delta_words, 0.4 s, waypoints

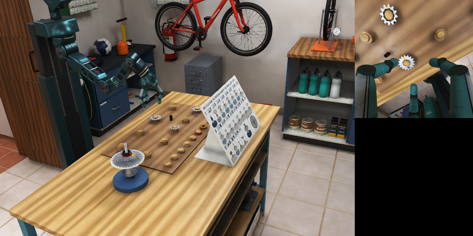R -192 700 1621, 0 100 0, -99 0 12, 77, tips 0 -47 152, 41 23 152, -41 23 153. Base. Camera 849, -3 45 89, 100 7 0

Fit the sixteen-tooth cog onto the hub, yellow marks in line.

R left 2 near 1 tipaway 0 open 1t500500500i500500500m500500500 B500500528
